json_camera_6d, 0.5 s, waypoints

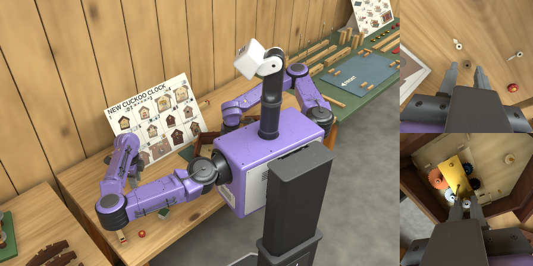R 135 73 1649, 5 76 64, -44 -56 70, 18. L -259 198 1553, 5 76 64, -13 64 -75, 34. Base. Camera 2031, -5 -77 -64
{"right": {"position": [0.135, 0.073, 1.649], "rotation": [-0.894, 0.322, -0.311, -0.445, -0.559, 0.700], "gripper": 0.018}, "left": {"position": [-0.259, 0.198, 1.553], "rotation": [0.990, 0.049, -0.132, -0.132, 0.644, -0.754], "gripper": 0.034}, "base": [0.000, 0.000, 0.000]}

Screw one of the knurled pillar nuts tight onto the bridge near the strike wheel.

{"right": {"position": [0.136, 0.073, 1.649], "rotation": [-0.889, 0.328, -0.318, -0.454, -0.555, 0.697], "gripper": 0.033}, "left": {"position": [-0.259, 0.198, 1.554], "rotation": [0.990, 0.049, -0.132, -0.133, 0.644, -0.754], "gripper": 0.034}, "base": [0.000, 0.000, 0.000]}
